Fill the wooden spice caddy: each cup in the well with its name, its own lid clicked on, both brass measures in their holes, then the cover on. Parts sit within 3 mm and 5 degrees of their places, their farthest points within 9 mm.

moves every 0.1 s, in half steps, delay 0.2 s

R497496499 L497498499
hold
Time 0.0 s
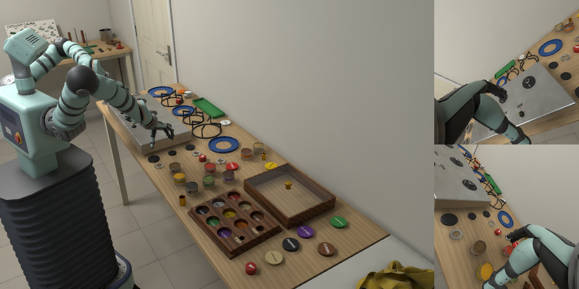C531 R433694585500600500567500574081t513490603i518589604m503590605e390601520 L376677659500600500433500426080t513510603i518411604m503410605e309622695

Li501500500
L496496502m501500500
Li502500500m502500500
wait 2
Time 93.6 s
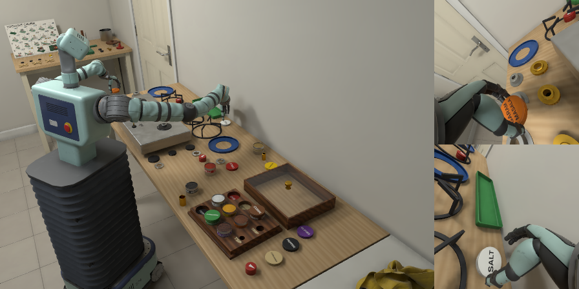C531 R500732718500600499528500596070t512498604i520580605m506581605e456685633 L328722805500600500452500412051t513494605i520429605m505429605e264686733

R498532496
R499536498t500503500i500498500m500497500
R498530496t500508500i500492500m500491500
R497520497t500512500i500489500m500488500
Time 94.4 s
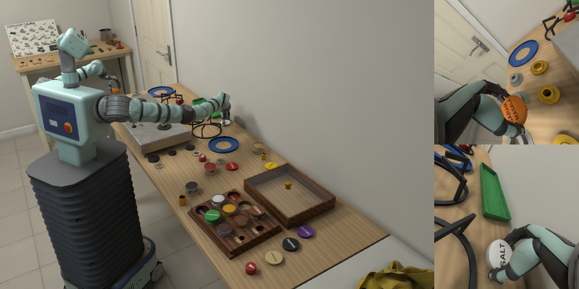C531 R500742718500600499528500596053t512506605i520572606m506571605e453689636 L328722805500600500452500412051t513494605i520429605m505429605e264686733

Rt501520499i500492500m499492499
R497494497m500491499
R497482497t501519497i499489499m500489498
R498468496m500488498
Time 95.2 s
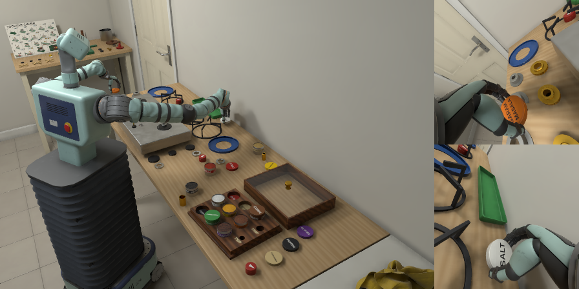C531 R501736718500600499528500596052t513507604i520572605m505571605e455687634 L328722805500600500452500412051t513494605i520429605m505429605e264686733

R497430499
R498448496
R497470497
hold
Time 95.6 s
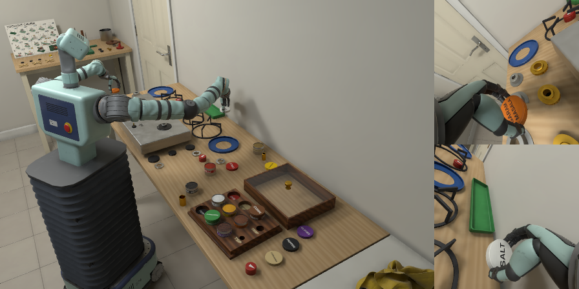C531 R501720717501600499528500596052t513507604i520571605m505571605e458680632 L328722805500600500452500412051t513494605i520429605m505429605e264686733

R499496498
Rt500520498i499491500m500490499
hold
R496496495 L499494498
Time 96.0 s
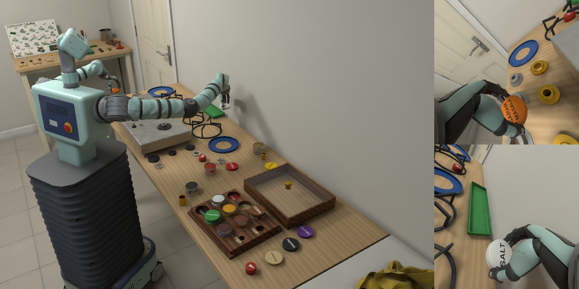C531 R500717717500600499528500596052t513507604i520571605m505571605e458679632 L328722805500600500452500412051t513494605i520429605m505429605e264686733

R484496492 L498480496
R469498487 L498464496
R453498480e513506458 L498454496
R445496475503500501500 L499454498
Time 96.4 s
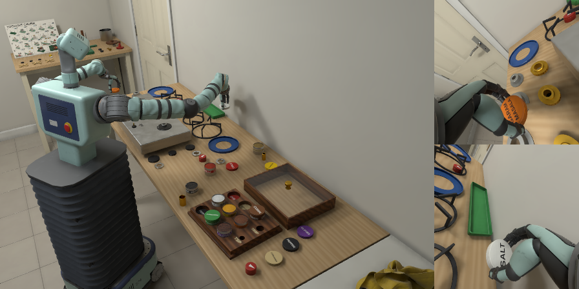C531 R499716717500600499528501596052t512507604i520572606m505571606e459679631 L328721805500600500452500412051t513494605i520429605m505429605e264685733

R445498477 L499472498
R456498483
R477498490 L499496498
hold
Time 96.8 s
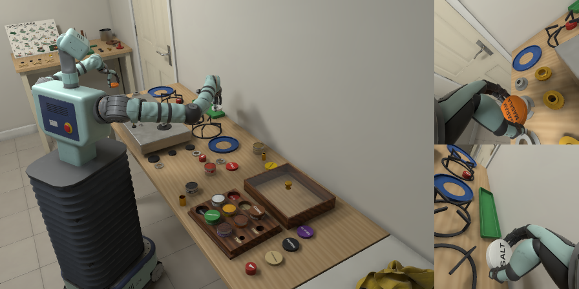C531 R488717713501600501528499596052t512507604i520572606m505571606e462681620 L328713805500600500452500412051t513494605i520429605m505429605e264682734

R497496499 L499498498
hold
hold
hold
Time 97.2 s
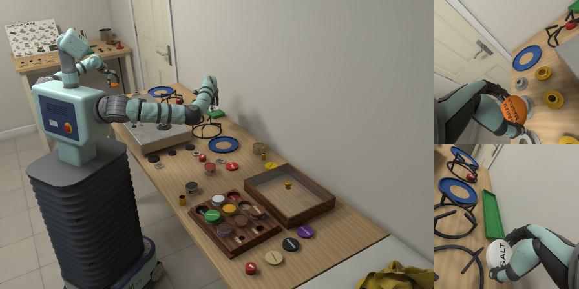C531 R485717712500600500528500596052t512507604i520572606m505571606e462681618 L328713805500600500452500412051t513494605i520429605m505429605e264682734

B499497498
B497490492
B493479484
B489468476
B485459468
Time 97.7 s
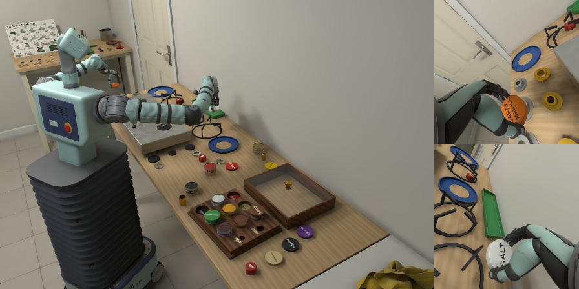C531 R487716710500600500529500596052t512507604i520572606m505571606e463681615 L330714805500600500451500413051t513494605i520429605m505429605e266682733

B483452462
B481446458
B479442455
B478440453
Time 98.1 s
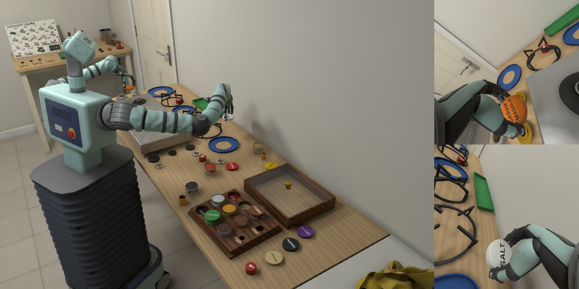C531 R507717679500600500538500593052t512507604i520572606m505571606e474681588 L360713788500600500443500418051t513494605i520429605m505429605e289682724

Rm501490497 B478441453
B479444455
B481448459
L494498502 B483454464
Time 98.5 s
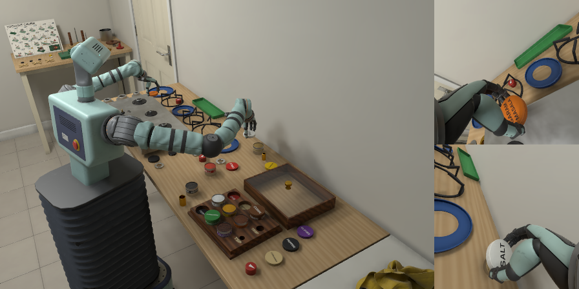C531 R530717631500600500550500586052t512507604i520572606m505571606e484681546 L400713760500600500432500427051t513494605i520429605m505429605e320682707

B486462470
B490472478
B494482487
B498492494
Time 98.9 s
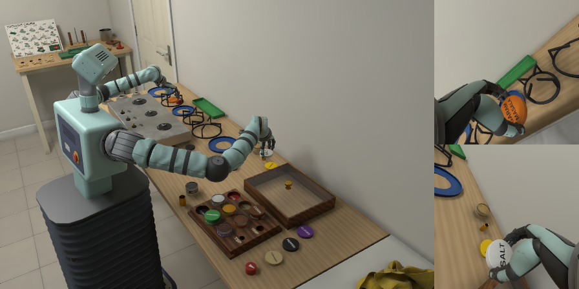C531 R544717590500600501560499580052t512507604i520571606m506571605e488681512 L429712733500600500424500435051t513494605i520429605m505429605e344682690

B501493494
B502485488
B502473480
B502461471
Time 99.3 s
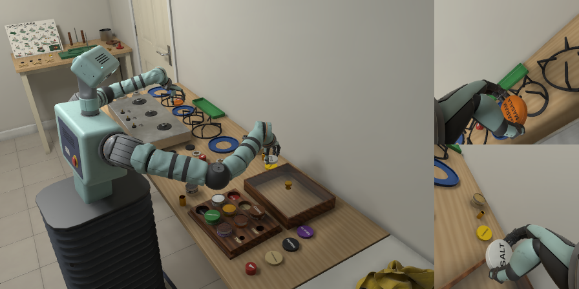C531 R546716580500600500562500578052t512507604i520571606m506571605e489681503 L436713727500600500422500438051t513494605i520429605m505429605e351682685

B503452464
B503445459
Rt502520498m500490499 B503440455
B503437453
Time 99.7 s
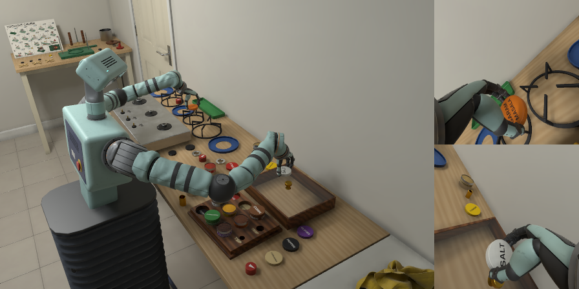C531 R558717552500600500569500572052t512507604i520571606m506571605e494681479 L461713708500600500417500445051t513494605i520429605m505429605e372682674

B503437452
B503439453
B503443456
B502448461
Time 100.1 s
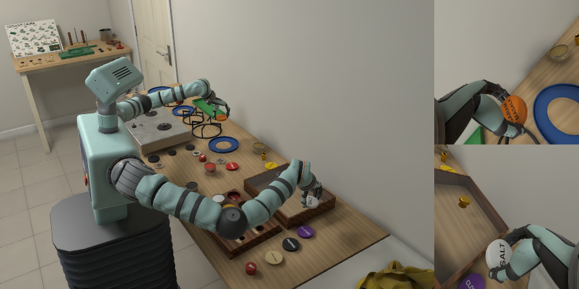C531 R573717503500600500579500562052t513507605i520572606m506571605e499681440 L499713671500600500410500457051t513494605i520429605m505429605e406682650

B502456466
B502466474
B502476482
Lt500481498i500509500m499511498 B501488491
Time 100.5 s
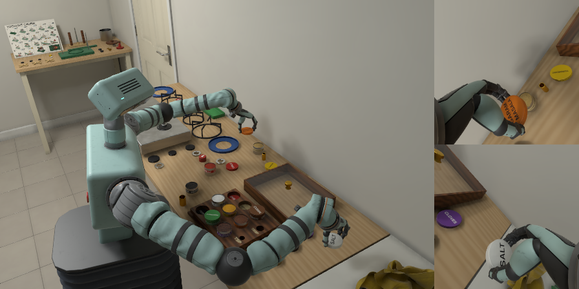C531 R579717459500600501586499552052t513507605i520572606m506571605e498681407 L527712634500600501405500469051t513494605i520429605m505429605e431682627

hold
hold
hold
hold
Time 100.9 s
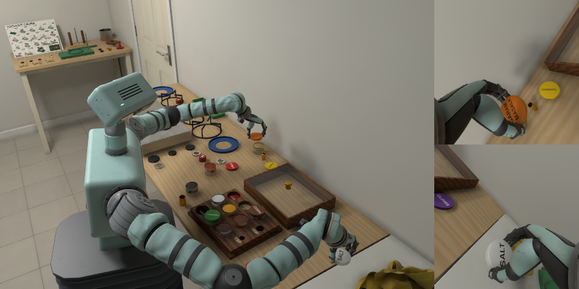C531 R580717447500600501587500549052t513507605i520572606m506571605e497681398 L534713624500600500404500472051t512494605i521429606m505430605e438682620

hold
hold
hold
hold
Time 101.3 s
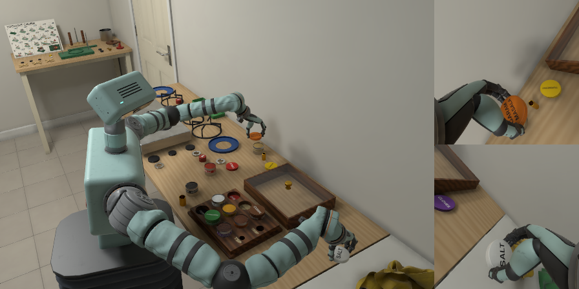C531 R579717448500600500587500549052t513507605i520572606m506571605e497681398 L534713625500600500404500472051t512494605i521430606m505430605e438682620

L497498497
L494496481500504500500
L490496459500510500500
L484496433500514500500
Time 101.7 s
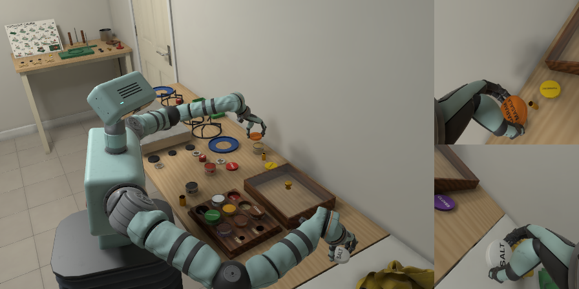C531 R579717448500600500587500549052t513507605i520572606m506571605e497681398 L534713625500600500404500472051t512494605i521430606m505430605e438682620

L480496413500514500500
L477496401500516500500
L478498397498516501500
L478498397498516501500
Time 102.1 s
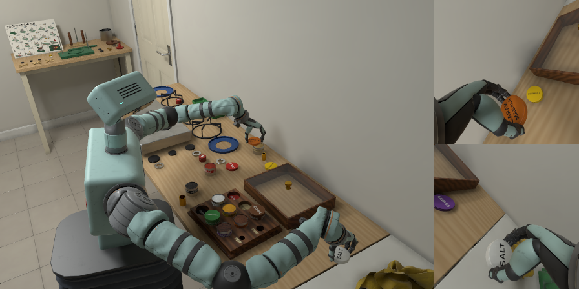C531 R579717448500600500587500549052t513507605i520572606m506571605e497681398 L531713611500600501402500481051t512494605i521430606m505430605e436683620

L478496397498516501500t502481498
L478496397500516500500
L479496396500516500500
L478496397498516501500
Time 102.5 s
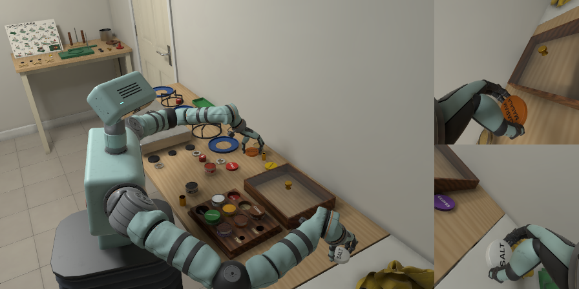C531 R580717448500600500587500549052t513507605i520572606m506571605e497681398 L526713589500600500400500493051t512494605i521430606m505430605e437684619

L478498397498516501500
L478498397498516501500
L478496399498516501500
L476496399498516501500e544518460
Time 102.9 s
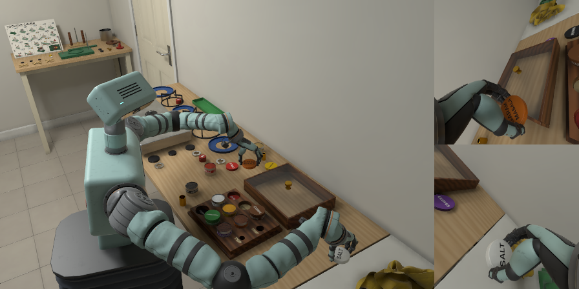C531 R580717448500600500587500549052t513507605i520572606m506571605e497681398 L522713565500600501400500505051t513494605i521429606m505430605e444686615

L476496398500516500500
L478498397500516500500i498510499
L478498399497516499500
L476498399497516499500
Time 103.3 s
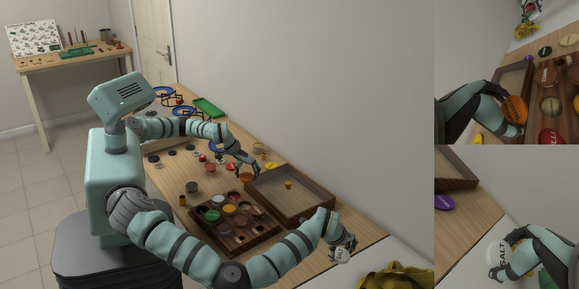C531 R580717448500600500587500549052t513507605i520572606m506571605e497681398 L517713543500600501401500517051t513494605i521429606m505430605e454689606

L477500401500516500500
L479516405500516500500
Rt502520497i498490499 L481534415498516501500
L485548448498514501500
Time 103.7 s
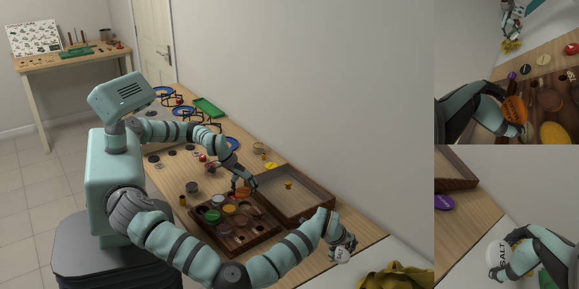C531 R580717448500600500587500549052t513507605i520572606m506571605e497681398 L512713520500600501404500529051t513494605i520430606m504430605e465690594

L491554478499512498500
L495538493
L496516502
L496504502498500501500
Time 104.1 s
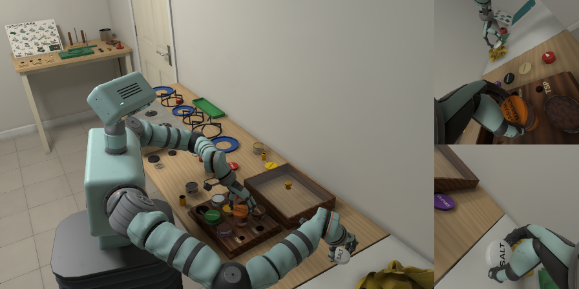C531 R580717448500600500587500549052t514507604i519572605m506571605e497681398 L510724507500600501408500539051t513494605i520430606m504430605e466697585

L498500501
hold
hold
hold
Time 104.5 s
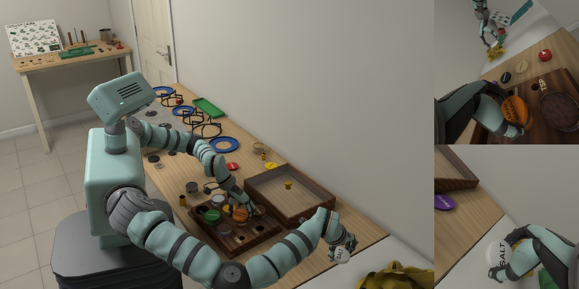C531 R580717448500600500587500549052t514507604i519572605m506571605e497681398 L510727506500600500408500540051t513494605i520430606m504430605e465699585

Lt500480498m501510497
L497496503
hold
Rt500520497 L497498503
hold
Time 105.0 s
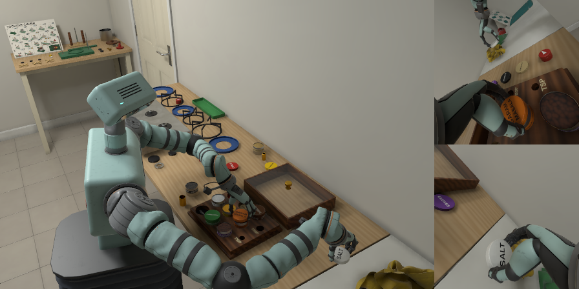C531 R580717448500600500587500549052t514507604i519572605m506571605e497681398 L510726507500600500408500540051t513494605i520430606m505430605e465699585

hold
hold
L497502499
L498506496
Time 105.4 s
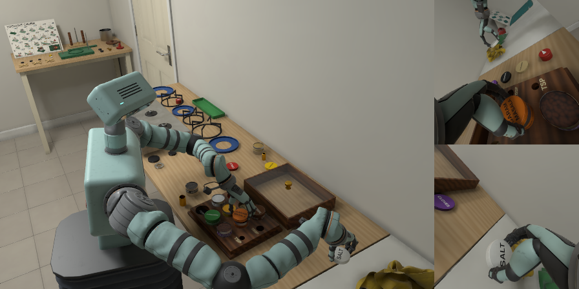C531 R580717448500600500587500549052t513507604i519572605m506571605e497681398 L510727507500600500408500540051t512494605i520430606m505430604e465699586

L499508498
L498508501t500485499i499507500m500507499
L496510502t500495500i500502500m500503500
R495496504 L496510502t500501500i500499500m500499500
